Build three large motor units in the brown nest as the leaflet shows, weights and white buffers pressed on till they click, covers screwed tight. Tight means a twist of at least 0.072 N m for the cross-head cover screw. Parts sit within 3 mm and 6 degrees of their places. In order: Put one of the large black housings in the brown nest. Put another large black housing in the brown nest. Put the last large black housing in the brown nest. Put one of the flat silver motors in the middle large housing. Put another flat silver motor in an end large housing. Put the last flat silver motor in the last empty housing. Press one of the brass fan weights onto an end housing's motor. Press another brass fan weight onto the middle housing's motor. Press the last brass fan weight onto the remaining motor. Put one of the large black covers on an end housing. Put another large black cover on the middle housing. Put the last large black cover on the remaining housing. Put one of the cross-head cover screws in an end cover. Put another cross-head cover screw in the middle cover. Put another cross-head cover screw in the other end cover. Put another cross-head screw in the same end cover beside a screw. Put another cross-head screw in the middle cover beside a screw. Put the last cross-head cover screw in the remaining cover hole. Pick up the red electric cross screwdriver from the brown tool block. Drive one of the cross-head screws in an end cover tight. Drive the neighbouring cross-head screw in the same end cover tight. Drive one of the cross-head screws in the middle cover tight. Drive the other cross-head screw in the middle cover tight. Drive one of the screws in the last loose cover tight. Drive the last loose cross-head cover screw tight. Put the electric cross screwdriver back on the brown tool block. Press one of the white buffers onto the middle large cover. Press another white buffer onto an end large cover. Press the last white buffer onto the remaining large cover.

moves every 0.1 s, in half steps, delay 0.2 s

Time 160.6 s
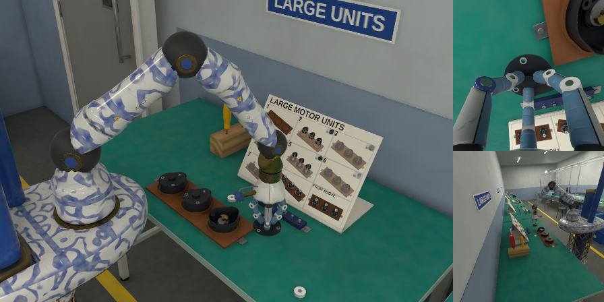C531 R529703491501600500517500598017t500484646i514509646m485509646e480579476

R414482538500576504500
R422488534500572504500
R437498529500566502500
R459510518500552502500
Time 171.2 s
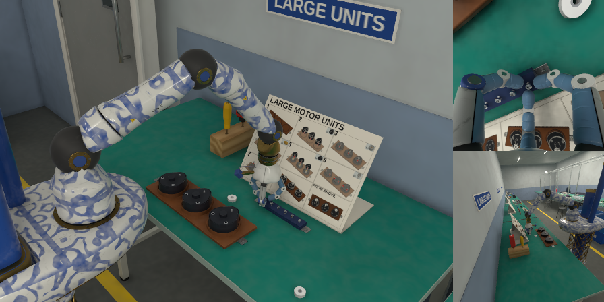C531 R534717531500600500531500595017t500483632i514508632m485508633e484597503

Rt500505500i496498500m504497500
hold
Rt500505500i496498500m504498500
Rt500504500i496497500m504498500
Rt500504500i496497500m504498500
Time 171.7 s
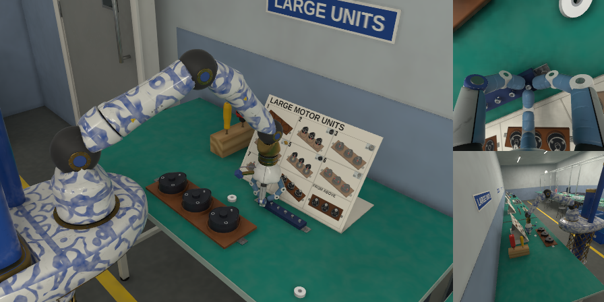C531 R534717532500600500531500595011t500487632i512507633m488506633e484597503

R500502500t500499500i500499500m501500500
Rt500500499i499500499m501500499
Rt500500499
Rm500500499
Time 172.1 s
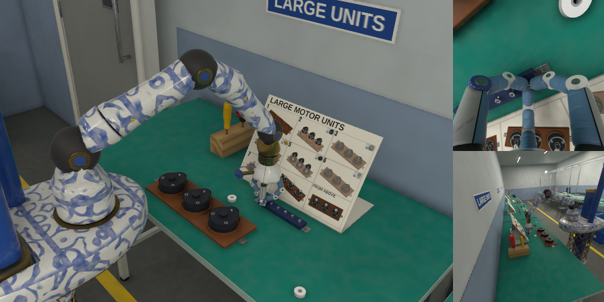C531 R534717532500600500531500595005t500490633i510505633m490505633e484597503

hold
hold
R500486498
R498470500
R492450504500496500500
